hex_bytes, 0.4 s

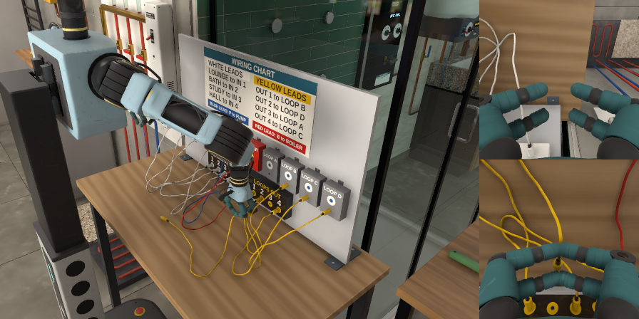R 10 806 1060, 3 100 2, -63 1 78, 0, tips 19 -4 108, 19 6 108, -19 5 104, -19 -5 104. L -398 680 1509, 3 100 2, -62 0 78, 24, tips 19 20 109, 19 -20 109, -19 -20 109, -19 20 109. Base. Camera 884, 0 49 87, 100 -1 0

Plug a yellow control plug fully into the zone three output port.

B2489E9877F8862800FFF800800800800800800800800800800800800800800800800800800C96800800800800800800800800800800800800800800800
